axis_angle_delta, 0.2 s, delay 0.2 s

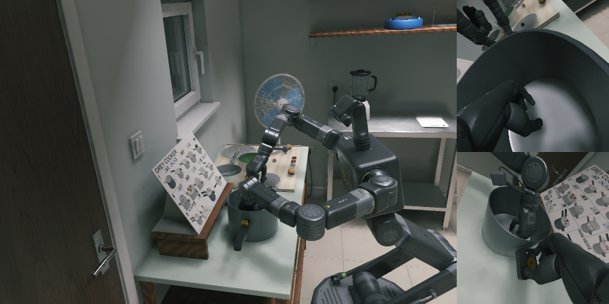R 497 -71 134, 0 0 -100, 76 65 0, 10, tips 15 29 125, 15 66 126, 7 44 74, -10 40 66, -22 39 59. L 540 53 22, 0 15 -99, -6 99 15, 19, tips 15 -23 125, 15 -70 125, 6 -43 75, -10 -40 66, -22 -39 60. Base. Camera 604 1409 911, 1 -93 -38, -100 2 -7

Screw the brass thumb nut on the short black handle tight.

right position: 0.1 -0.1 -0.3; rotation: 0.00 0.04 -1.00 1.5; gripper: 0.0; thumb: 0.4 3.7 -1.7; index: 0.7 -3.5 -1.8; middle: 0.0 0.0 -0.5; ring: 0.0 0.0 -0.5; little: 0.1 0.0 -0.3
left position: -0.1 0.6 -1.9; rotation: 0.96 0.30 0.02 2.4; gripper: 2.5; thumb: 0.0 0.0 0.0; index: -0.2 -1.2 0.2; middle: 0.0 0.0 0.0; ring: 0.0 0.0 0.1; little: 0.0 -0.1 0.0
base: 0.0 0.0 0.0
